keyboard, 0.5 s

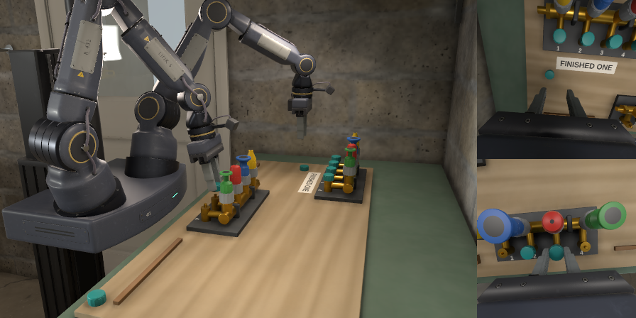R -70 351 1009, 19 98 -6, -32 0 -95, 28. L 201 303 1348, 0 100 0, -32 0 -95, 40. Base. Camera 447, -1 27 96, 100 3 0

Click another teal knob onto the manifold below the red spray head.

R> f2 x28
